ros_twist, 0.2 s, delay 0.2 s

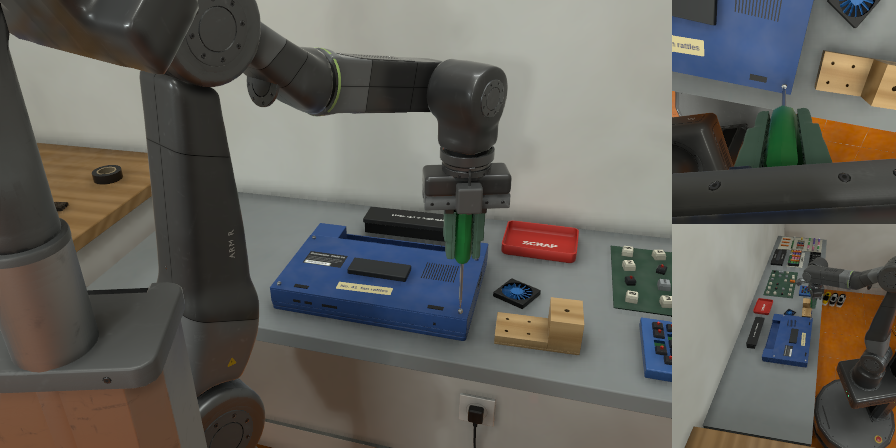R 287 -343 975, 0 0 -100, -4 -100 0, 24. Base. Camera -486 -192 1438, 88 3 -47, 0 -100 -5

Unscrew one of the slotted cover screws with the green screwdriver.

twist: {linear: {x: 0.002, y: 0.001, z: 0.003}, angular: {x: 0.00, y: 0.01, z: -2.23}}
gripper: {position: 0.000}
cmd_vel: {linear: {x: 0.000, y: 0.000}, angular: {z: 0.00}}
